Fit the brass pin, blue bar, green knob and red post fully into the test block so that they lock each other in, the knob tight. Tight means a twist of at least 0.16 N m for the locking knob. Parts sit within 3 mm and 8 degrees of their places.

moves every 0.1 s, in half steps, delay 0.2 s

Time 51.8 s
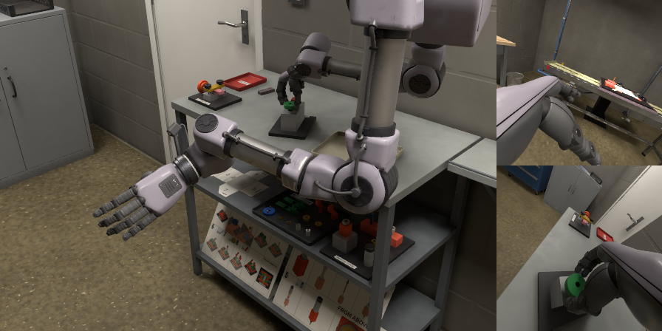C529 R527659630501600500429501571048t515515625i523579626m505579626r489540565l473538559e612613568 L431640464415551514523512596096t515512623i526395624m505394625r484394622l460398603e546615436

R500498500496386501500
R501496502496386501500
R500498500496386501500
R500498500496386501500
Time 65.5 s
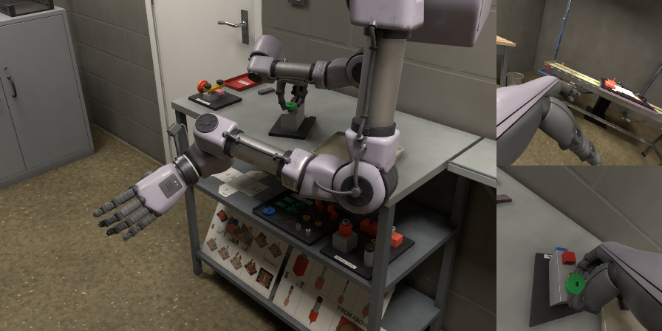C529 R527659630499600501589500545035t514522624i523572625m505571625r488543555l472540551e567607567 L430640464415551514523512597096t515512623i526395624m505394625r484394622l460398603e546615436

Rt503512498i499492498m500496499
R501498502499500498500t502509499i499494499m500497499
R501498502499498498500t500503500i500498500m500499500
R500498500500492500500t499500500i500501500m500501500
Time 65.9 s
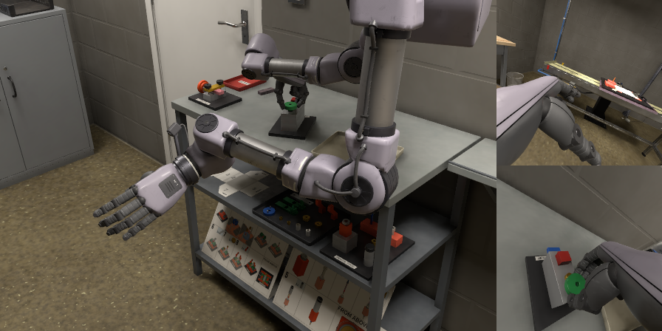C529 R527659629500600500591500541035t515521624i523572626m505571625r488543555l472540551e567606568 L431640464415551514523512597096t515512623i526395624m505394625r484394622l460398603e546615436

R500498500500482500500
R500500500500468500500t500500499i500501500
R500502500500442500500t500500499i500501500m500501500
R500502500500414500500t500497500i500503500m500503500
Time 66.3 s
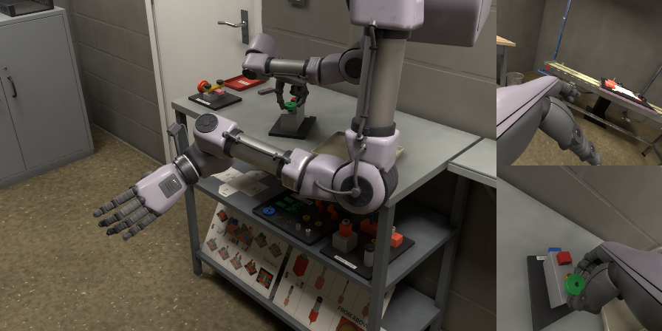C529 R527659630500600500587500549038t514520625i523573626m505572625r488543555l472540551e569608566 L431640464415551514523512597096t515512623i526395624m505394625r484394622l460398603e546615436

R501502497500396500500t500494500i501505500m500506500r500499503l500499502
R501500497500388500500r500499505l501498505
R500500500501386502500t500498500m500503500r500499506l501498506
R500500500501386502500r500499506l500499505
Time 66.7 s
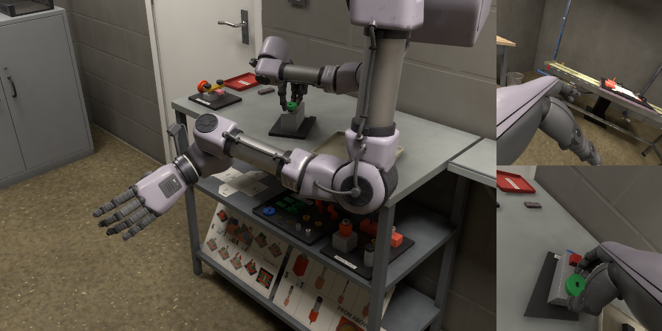C529 R527659629501600499533500594048t515515624i523578626m505578625r488542558l473539553e584614557 L431640464415551514523512596096t515512623i526395624m505394625r484394622l460398603e546615436

R501500502499386503500r500499505l500500504
R500500500499384503500
R500498500499384503500r500499502
R500498500499386503500
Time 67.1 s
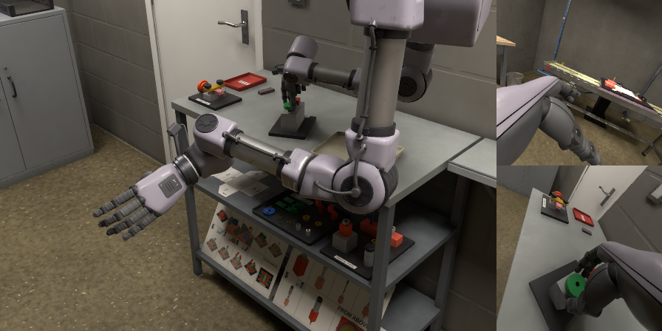C529 R527659630501600500463501593049t515515624i523578626m505578625r489541565l473538558e604615560 L431640464415551514523512596096t515512623i526395624m505394625r484394622l460398603e546615436

R500498500499382503500
R500500500496386501500
R500498500496388501500
R500498500496384501500
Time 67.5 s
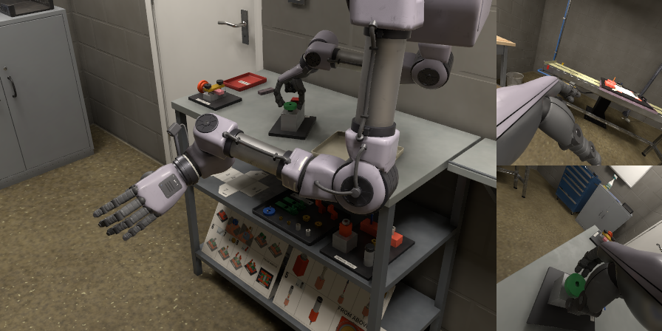C529 R527659629501600501407501537049t515515624i523578626m505578625r489540566l473538559e617609578 L431641464415551514523512596096t515512623i526395624m505394625r484394622l460398603e546615436

R500498500496386501500
R498498501496386501500
R498496501496384501500
R497496499496392499500
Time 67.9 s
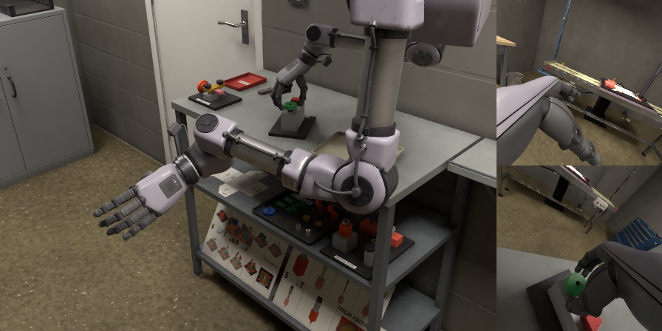C529 R527660630501600502414502449049t515515624i523578626m505578625r489540566l473538559e609603594 L431640464415551514523512597096t515512623i526395624m505394625r484394622l460398603e546615436

R499496498496428499500
hold
R504500499
R499500498499500498500
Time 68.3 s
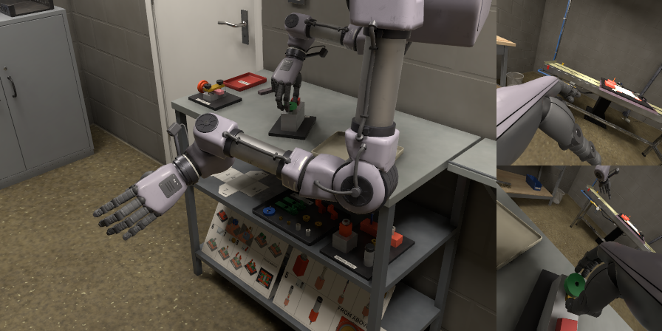C529 R527659630499600500450500413049t515515624i523578626m505578625r489540566l473538559e593600597 L430640464415551514523512597096t515512623i526395624m505394625r484394622l460398603e546615436

hold
hold
R502500499500506500500t500502500i500498500m500498500
R500500500500518500500t500505500i499494500m500495500
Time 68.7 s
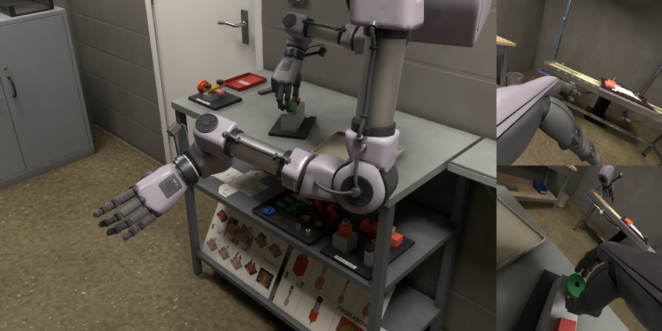C529 R527659629500600500451500413049t515515624i523578626m505578625r489540566l473538559e593600597 L430640464415551514523512597096t515512623i526395624m505394625r484394622l460398603e546615436

R501500502500544500500m500495500
R503502501500570500500t500505500i499494500m500495500
R503502501500596500500t500504500m500496500
R502502499500610500500t501499500i500498500m500499500
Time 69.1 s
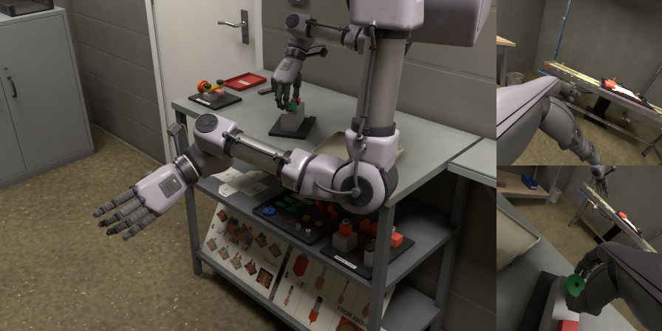C529 R527659630501600500433501426040t515519624i523573626m505574625r489540566l473538559e602602596 L430640464415551514523512596096t515512623i526395624m505394625r484394622l460398603e546615436

R500500500501618502500t502514498i499491498m500493498r500500499l500500499
R500500500503622501500t503528492i499484496m500486495r500500497l500500497
R500500500503622501500t503533489i499481494m500484494
R498500501503620501500t503527491i499484495m500487495r500500497l500500498
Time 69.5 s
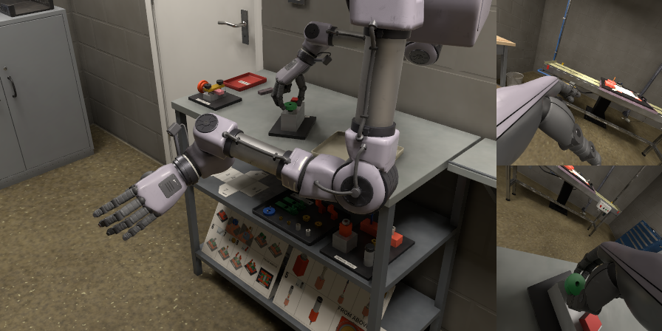C529 R527659629501600499400501494035t515522624i523572626m505571625r489540565l473538559e617607585 L431640464415551514523512596096t515512623i526395624m505394625r484394622l460398603e546615436

R498498501504620501500t503523493i499486496m500489496r500500497l500500498
R499498503504620499500t502519495i499489497m500491497l500500498
R501498502504620499500t502516496i499490498m500492498r500500497l500500498
R501498502504620499500t502514497i499491498m500494498l500501498
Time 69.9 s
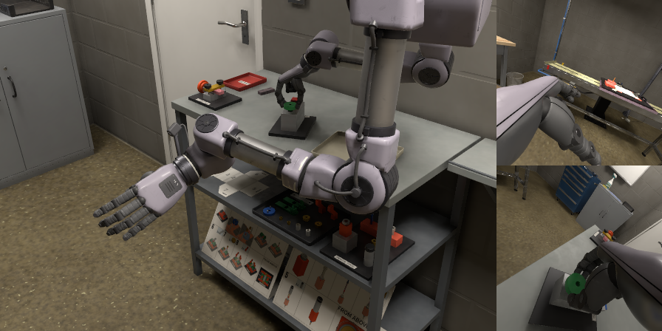C529 R527660629500600498438501579034t515522624i523571625m505571625r489540561l473538555e609614564 L431640464415551514523512597096t515512623i526395624m505394625r484394622l460398603e546615436

R500498500503622497500t502513497i499492498r500501497l500501498
R500498500501622497500l500501498
R500498500501620497500t501515497i499491498m500493498l500501498
R501498502501622497500t502519495i499489497m500491497r500501499
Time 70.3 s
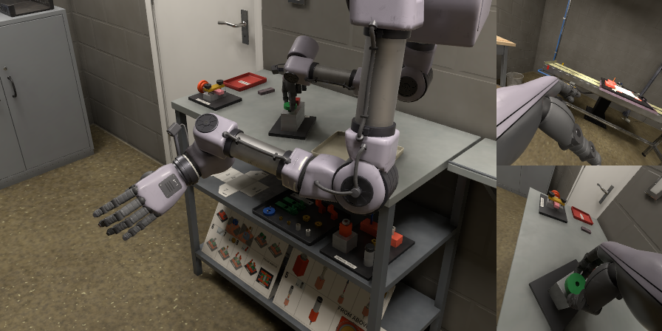C529 R527660629499600499508501600035t515522624i523571625m505571625r488540558l473539553e589615557 L430640464415551514523512597096t515512623i526395624m505394625r484394622l460398603e546615436

R500498500501624497500t502521495i499488497l500501499
R500498500501616496500t502523494i499486497m500489496r500501499
R500496500501572496500m500489497r500501499
Rt503523494r500501499
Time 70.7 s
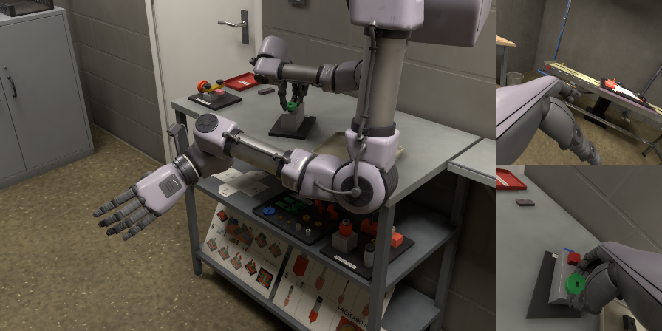C529 R527660630499600500581501559034t514522624i523571625m505571625r488542557l472540551e569608565 L430640464415551514523512597096t515512623i526395624m505394625r484394622l460398603e546615436

R502498499499506498500t504522495i499487497
Rt504521495i499488497m500490497
Rt503519496i499489498m500492497
R500498500t502513497i499492498m500494498
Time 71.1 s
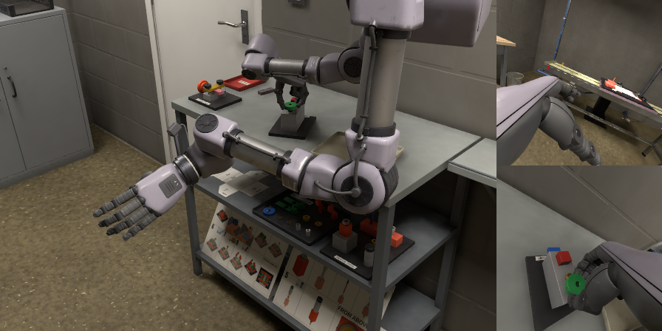C529 R527660630500600500592500540034t514521624i523570625m505570625r488543556l472540551e567606568 L431640464415551514523512597096t515512623i526395624m505394625r484394622l460398603e546615436

R500498500500496500500t500505499i500497499m500498499
R500498500500492500500t499500500i500500499m500501500
R500498500500482500500t500499500i500501500
R500498500500468500500
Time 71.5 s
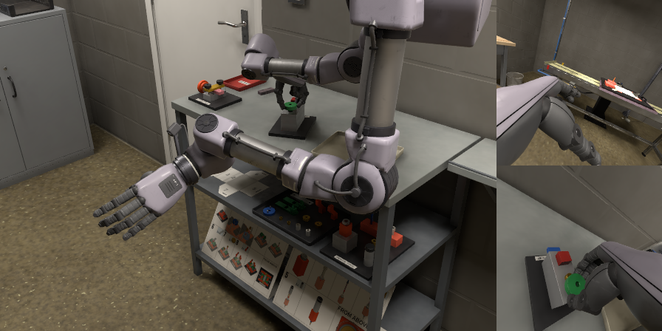C529 R527660630500600500590500543036t515520624i523572625m505571625r488543556l472540551e567607567 L431640464415551514523512597096t515512623i526395624m505394625r484394622l460398603e546615436

R500500500500440500500t500499500i500501500m500501500
R500502500500414500500t500498500i500503500m500503500
R501502497500396500500t500494500i501506500m500507500r500499503l500499502
R501502497500388500500t500496500m500505500r500499505l500499504
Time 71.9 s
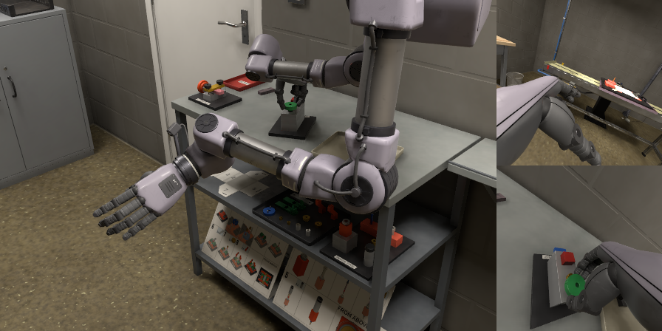C529 R527659630500600500574500568039t515518624i523573625m505573626r488543556l472540551e575611562 L430640464415551514523512597096t515512623i526395624m505394625r484394622l460398603e546615436

R500500500501384502500t500498500r500499505l500499505
R501500502501384502500r500499506l500499505
R503500501501384502500t500501500r500499505l500499504
R500500500499384503500r500499504l500499503
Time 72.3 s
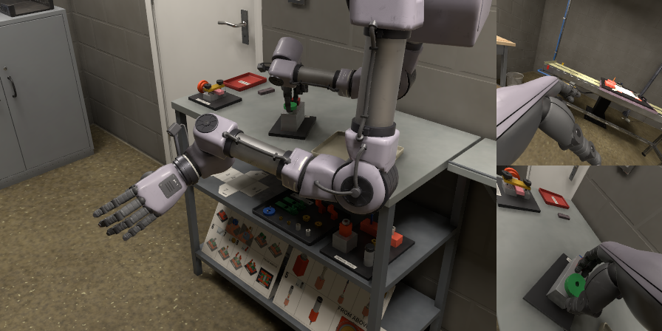C529 R527660630501600500494501600049t515514624i523578625m505578626r489541562l473539556e594615557 L430640464415551514523512596096t515512623i526395624m505394625r484394622l460398603e546615436

R500500500499384503500
R500498500499384503500
R500498500497382503500
R500498500496384501500
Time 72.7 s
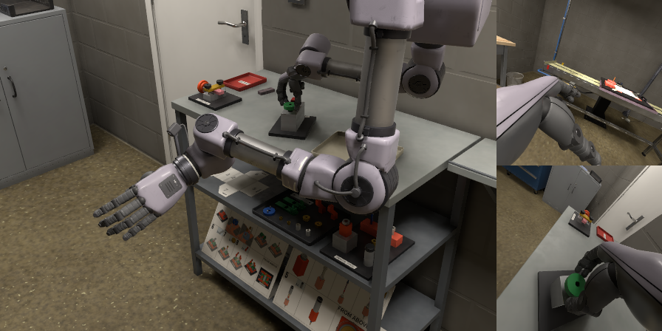C529 R527660630502600501430501571048t515515624i523578625m505578626r489540566l473538559e612613568 L431640464415551514523512596096t515512623i526395624m505394625r484394622l460398603e546615436

R500498500496382501500
R500498500496386501500
R500498500496386501500
R499498503496386501500
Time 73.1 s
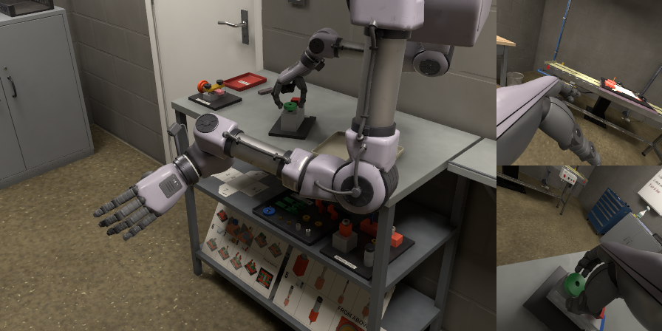C529 R527660629502600501400502497048t515515624i523578625m505578626r489540566l473538559e616605588 L431640464415551514523512597096t515512623i526395624m505394625r484394622l460398603e546615436

R498498501496386501500
R497496499496390501500
R497496499496430499500
R499498498
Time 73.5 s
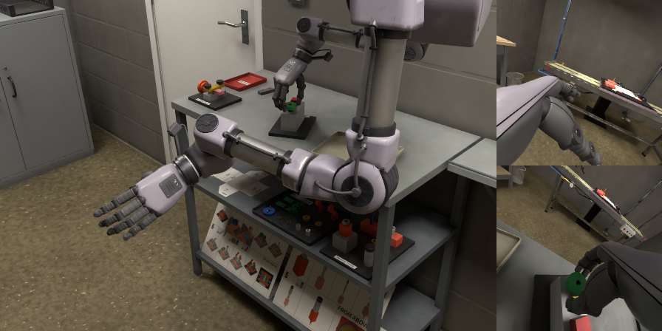C529 R527660630499600501441501420048t515515624i523578625m505578626r489540566l473538559e597601597 L430640464415551514523512597096t515512623i526395624m505394625r484394622l460398603e546615436

hold
hold
R499500498500506500500t500502500i500498500m500498500
R499500498500516500500t500505500i500495500m500495500
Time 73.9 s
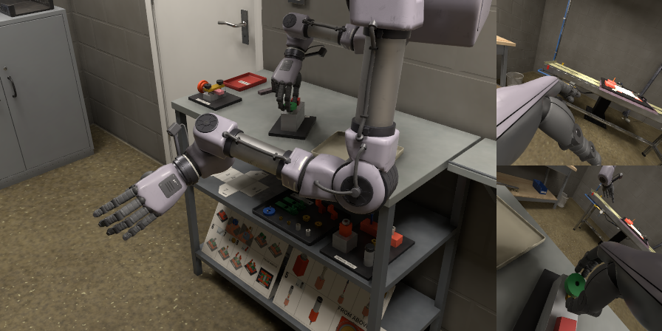C529 R527659630500600500451500413048t515515624i523578625m505578626r489540566l473538559e593600597 L431641464415551514523512597096t515512623i526395624m505394625r484394622l460398603e546615436

R502500499500544500500m500495500
R500500500500570500500t500504500i500495500m500495500
R502502499500596500500t501500500i500499500m500499500
R502502499500610500500t501512498i500494499m500494498r500500499l500500499
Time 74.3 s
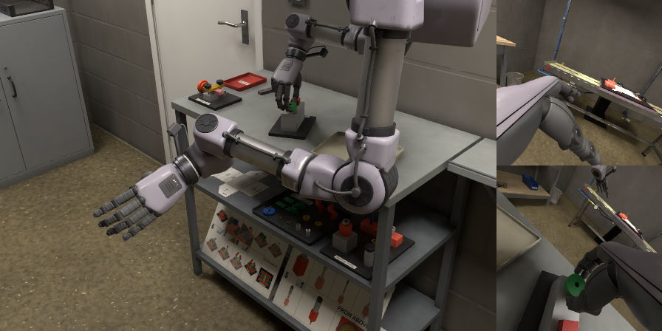C529 R527659630500600500433501425039t515519624i523574625m505573626r489540566l473538559e602602596 L430640464415551514523512596096t515512623i526395624m505394625r484394622l460398603e546615436

R499500498500618500500t503528492i499487497m500487495r500500497l500500498
R499500498501622502500t504539485i498480494m500480492l500500497
R498500501503622503500t504535487m500482493r500500497
R498498501503620501500t504533488m500482494r500500497l500500498
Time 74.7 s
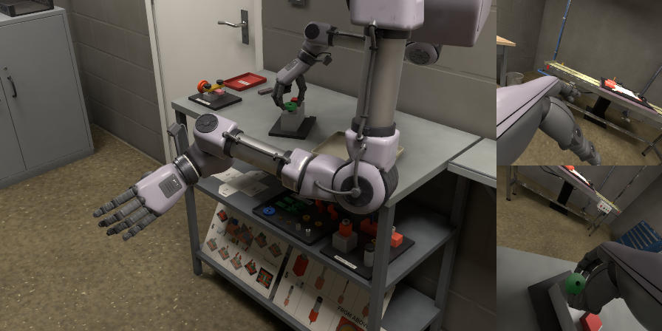C529 R527660629502600499400502494034t515523624i523572625m505571625r489540564l473538558e617607585 L431641464415551514523512596096t515512623i526395624m505394625r484394622l460398603e546615436

R498498501504622499500t504530491i499483496m500484495l500500498
R499498503504620499500t503525493i499486497m500487496r500500497l500500498
R498500501504622499500t503520495i499489498m500489497l500501498
R501500502504622499500t502515497i499492499m500492498r500501497l500501498
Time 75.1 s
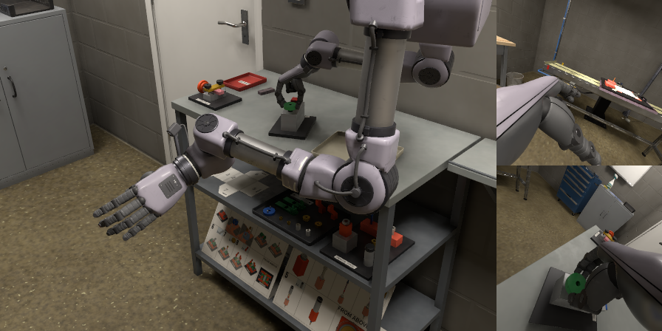C529 R527660629501600498430502571033t515523624i523571625m505571625r489540560l473538555e609614564 L431640464415551514523512597096t515512623i526395624m505394625r484394622l460398603e546615436

R500500500503620497500t502511498i500494499m500494498l500501498
R500500500501620497500t501509498i500495499m500495499r500501498l500501498
R500500500501622497500m500496499r500501499
R500500500501622497500t501512498i500494499m500494499r500501499l500501499
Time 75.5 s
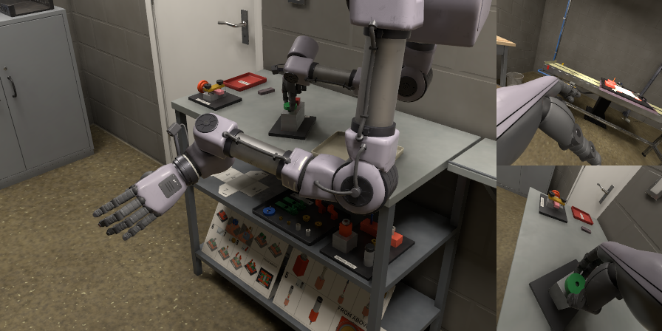C529 R527660629499600499518501598035t515521624i523572625m505571625r488541557l472539552e589615557 L430640464415551514523512597096t515512623i526395624m505394625r484394622l460398603e546615436

R500500500501622496500t502517496i499492498m500492497r500501499
R500498500501612496500t503519496i499490498m500491497
R502498499501574496500i499491498r500501500
Rt503519496m500491497
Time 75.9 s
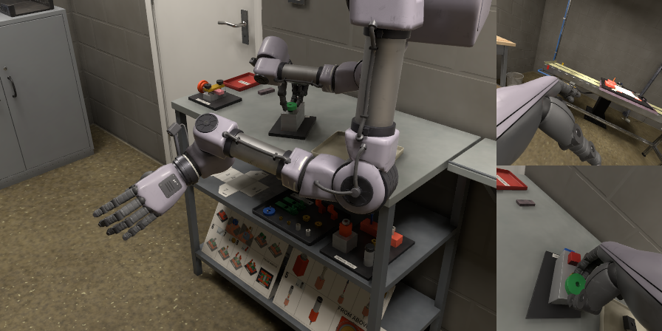C529 R527660630499600500580501559034t514522624i523571625m505571625r488542556l472540551e569608566 L431640464415551514523512597096t515512623i526395624m505394625r484394622l460398603e546615436

R502498499499506498500
hold
Rt501518496m500492497
Rt501513497i499493498m500494498
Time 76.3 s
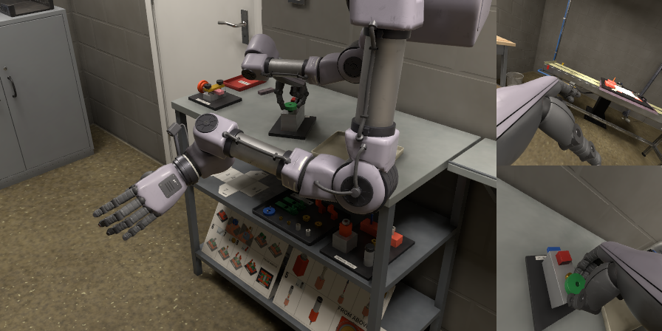C529 R527660629500600500591500540034t515522624i523571625m505571625r488543556l472540551e566606568 L430640464415551514523512597096t515512623i526395624m505394625r484394622l460398603e546615436

R500498500500496500500t500504499i500498499m500498499
R500498500500492500500t500499500i500501500m500501500
R500498500500482500500
R500500500500468500500i500501500m500501500
R500502500500442500500t500499500i500501500m500501500
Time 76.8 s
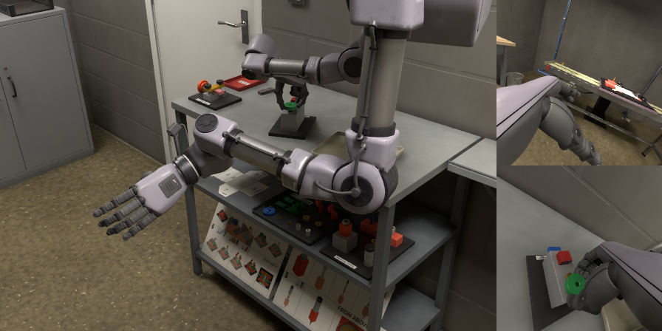C529 R527660629500600500590500544037t516520624i523573625m505572626r488543556l472540551e568607567 L431640464415551514523512597096t515512623i526395624m505394625r484394622l460398603e546615436

R500502500500414500500t500497500i500503500m500503500
R501502497500396500500t500494500i500505500m500506500r500499503l500499502
R501500497501388502500t499496500r500498506l501498505
R502500499501384502500m500503500r500497507l501498506
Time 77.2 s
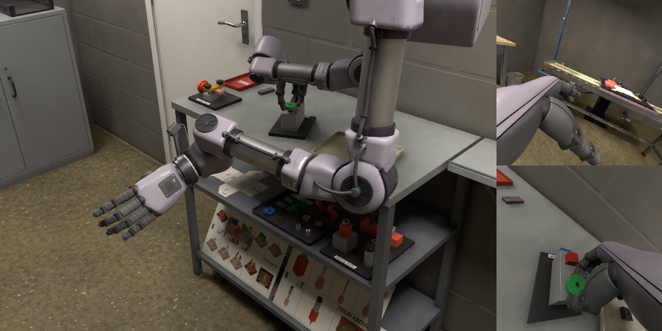C529 R527660630501600499552500585044t516517624i523576625m505576626r488543557l472540551e579612559 L431640464415551514523512597096t515512623i526395624m505394625r484394622l460398603e546615436

R503500501501384502500r500498506l500499505
R501500502499386503500t500501500r500499504l500500503
R500498500499386503500l500500502
R500498500499384503500
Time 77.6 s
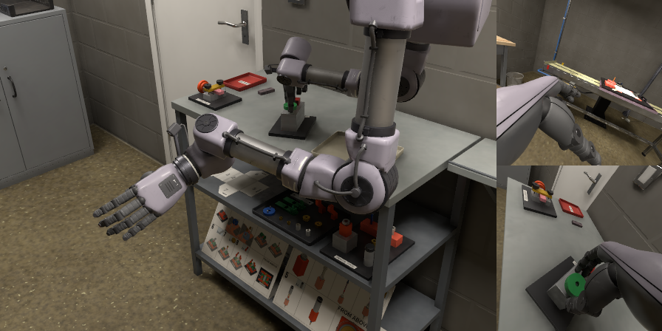C529 R527660630501600500483501599049t515515624i523578625m505579626r489540564l473538558e599616558 L431640464415551514523512596096t515512623i526395624m505394625r484394622l460398603e546615436

R500500500499386503500r500500501
R498500501499384503500
R500498500497386503500
R500498500496386501500
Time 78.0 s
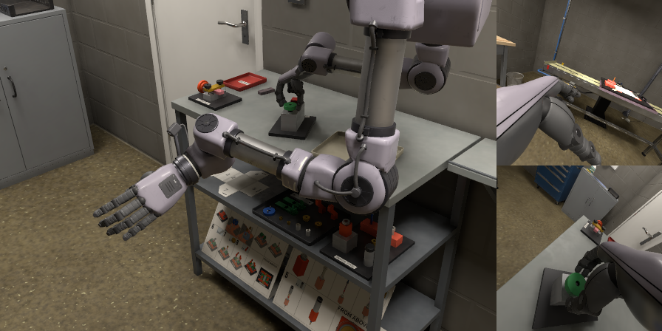C529 R527660629502600501411501545048t515516624i523578625m505579626r489540566l473538559e615611573 L431641464415551514523512596096t515512623i526395624m505394625r484394622l460398603e546615436

R500498500496386501500
R498498501496386501500
R498496501494386502500
R498496501496384501500
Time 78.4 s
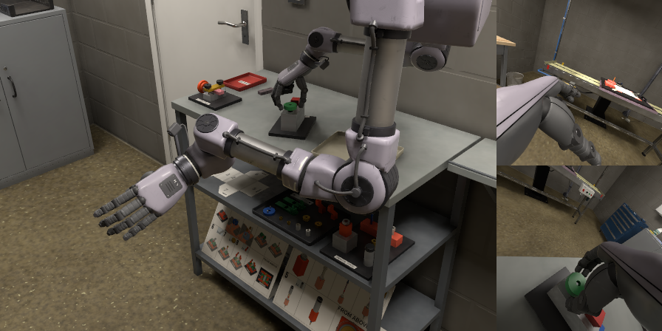C529 R527660629501600501403502477048t515516624i523578625m505579626r489540566l473538559e613604591 L431640464415551514523512597096t515512623i526395624m505394625r484394622l460398603e546615436

R497496499496392501500
R499496496496430499500
hold
hold
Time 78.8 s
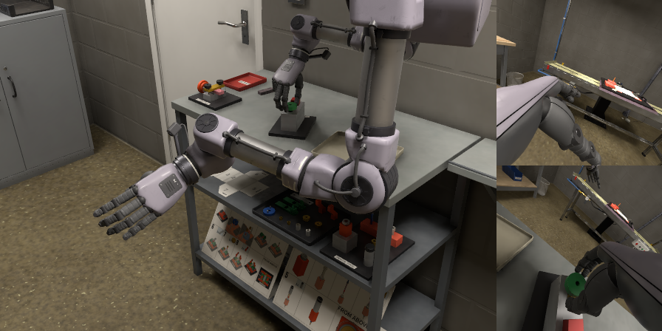C529 R527659629499600500449500414048t515516624i523578625m505579626r489540566l473538559e593601597 L430640464415551514523512597096t515512623i526395624m505394625r484394622l460398603e546615436

hold
R498500501500506500500t500502500i500498500m500498500
R498500501500516500500t500505500i500495500m500494500
R502502499500544500500
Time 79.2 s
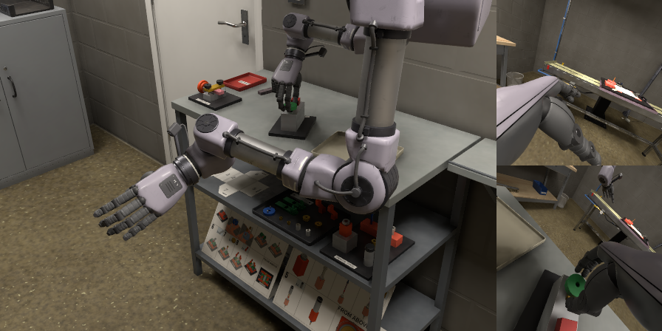C529 R527659629500600500450500414047t515516624i523578625m505578626r489540566l473538559e593600597 L430640464415551514523512597096t515512623i526395624m505394625r484394622l460398603e546615436

R502502499502570499500t500504500i500495500m500494500
R502502499502590499500t500501500i500500501m500499500
R500500500500602500500t501512498i500495499m500494498r500500499
R500500500501608502500t503528492i499487497m500487495r500500497l500500498
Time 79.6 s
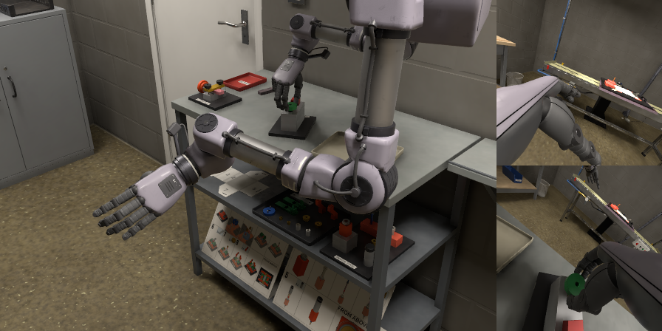C529 R527660629501600500423501436038t515520624i523573625m505572626r489540566l473538559e606603594 L431641464415551514523512596096t515512623i526395624m505394625r484394622l460398603e546615436

R499500498501604502500t504537486i498481494m500482492
R497498499501588504500t504532489i499483495m500484494r500500497l500500497
R497498499503566501500t504530490i499482495m500483494r500500497
R498498501503556501500t505527491i499485496m500485495r500500497l500500498
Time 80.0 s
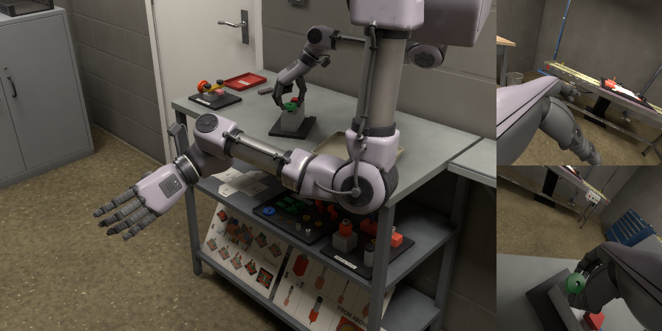C529 R527660629501600499401501511033t514523624i523572625m505571625r489540563l473538557e617607583 L431641464415551514523512596096t515512623i526395624m505394625r484394622l460398603e546615436

R498498501503554501500t504523493i499488497m500488496r500500497l500500498
R498498501503554501500t504519495i499490498m500490497r500501497l500500498
R498498501502554499500t503516497i499491499m500492498r500501497l500501498
R498498501500554500500t502514497i499492499m500493498l500501498
